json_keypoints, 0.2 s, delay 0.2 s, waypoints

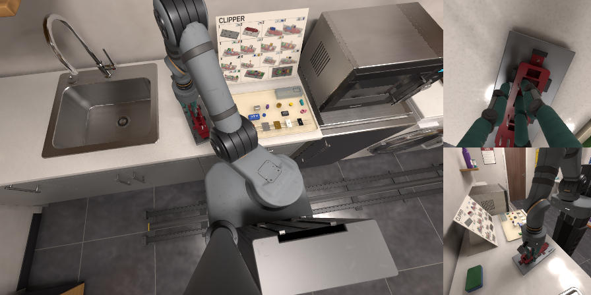R 481 231 33, 0 0 -100, 96 -28 0, 25. Base. Camera -5 160 767, 36 -5 -93, -15 -99 0
{"arm": {"points": [481.2, 230.5, 153.3, 459.3, 237.1, 33.4, 502.4, 224.6, 33.3]}, "base": [0.0, 0.0, 0.000]}

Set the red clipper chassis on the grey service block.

{"arm": {"points": [480.6, 231.5, 185.5, 459.0, 237.4, 65.4, 502.4, 224.7, 65.5]}, "base": [-0.1, -0.4, 0.000]}
